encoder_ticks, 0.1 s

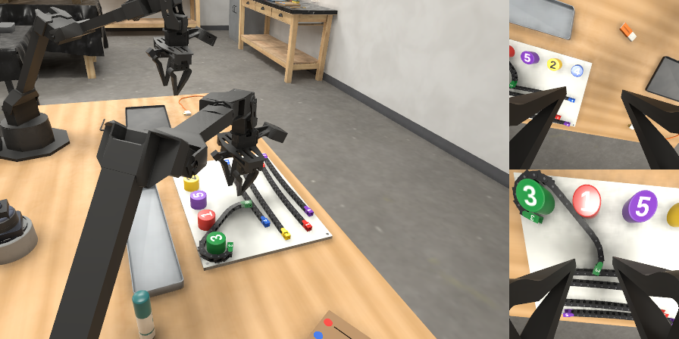R joints 41 40 56 0 87 42, 459 -125 82, -4 -2 -100, 2 100 -2, 44. L joints 43 33 38 -1 114 46, 413 144 237, -4 6 -100, -5 100 6, 66. Camera 143 -683 528, 46 71 -53, 86 -51 6
2511,2498,2680,2053,3042,2521,44,2539,2419,2477,2037,3341,2570,66

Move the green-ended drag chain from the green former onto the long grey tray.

2511,2514,2666,2053,3040,2521,44,2533,2417,2480,2037,3341,2566,66
